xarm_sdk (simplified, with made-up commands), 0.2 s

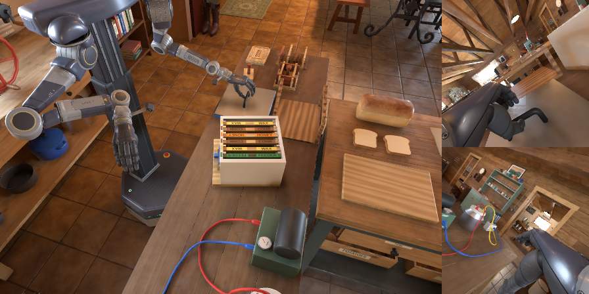R 410 -339 292, 44 -37 -82, 63 -53 57, 96, tips 15 -12 123, 21 106 124, 4 106 125, -13 107 122, -28 104 102. L 423 424 82, 49 10 -86, -82 -28 -50, 36, tips 15 -22 124, 21 -73 125, 4 -74 125, -12 -73 122, -27 -75 109. Base. Camera 1000 -665 1065, -37 54 -76, 83 56 -1
right.set_servo_cartesian([409.9, -338.8, 292.4, 145.1, 0.1, 50.1])
right.set_gripper_position(850)
right.move_thumb(15.0, -12.1, 123.1)
right.move_index(21.1, 105.7, 124.2)
right.move_middle(4.0, 106.4, 125.3)
right.move_ring(-12.5, 106.7, 121.6)
right.move_little(-28.1, 104.4, 102.2)
left.set_servo_cartesian([422.9, 424.2, 82.4, -150.0, -3.0, -73.2])
left.set_gripper_position(319)
left.move_thumb(15.3, -22.4, 123.7)
left.move_index(20.7, -73.0, 125.1)
left.move_middle(4.0, -74.0, 124.9)
left.move_ring(-12.4, -72.9, 121.6)
left.move_little(-27.5, -74.7, 109.4)
base.move(0.0, 0.0, 0.0)

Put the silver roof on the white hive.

right.set_servo_cartesian([410.0, -338.8, 292.5, 145.2, 0.1, 50.1])
right.move_thumb(14.9, -12.0, 123.1)
right.move_index(21.1, 105.6, 124.3)
right.move_ring(-12.6, 106.7, 121.6)
left.set_servo_cartesian([422.4, 425.3, 60.1, -150.0, -3.0, -73.2])
left.set_gripper_position(281)
left.move_thumb(15.2, -26.5, 123.8)
left.move_index(20.7, -70.2, 125.1)
left.move_middle(3.9, -72.6, 124.9)
left.move_ring(-12.4, -72.6, 121.6)
left.move_little(-27.4, -74.4, 109.4)
